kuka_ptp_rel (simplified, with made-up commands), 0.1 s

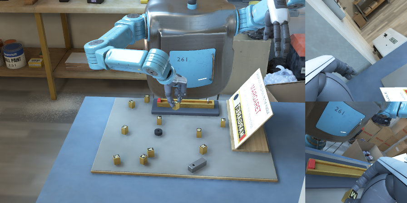R joints 106 32 -80 79 126 -93 -77, 507 -119 94, 1 0 -100, -63 78 0, 6, tips 15 32 124, 15 62 125, 7 44 66. L joints 141 21 -90 60 90 -90 40, 627 149 348, 0 0 -100, -100 0 0, 96, tips 15 12 123, 21 -106 124, 4 -106 125. Torso joints 187. Camera 1634 -278 816, -84 6 -53, 9 100 -3

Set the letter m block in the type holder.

R: PTP_REL {A1 -0.22, A2 0.31, A3 0.18, A4 3.44, A5 0.90, A6 -3.75, A7 -4.76}
R: GRIP(0.0)
L: PTP_REL {A1 -0.03, A2 -0.05, A3 -0.01, A4 -0.16, A5 0.00, A6 0.02, A7 -0.10}
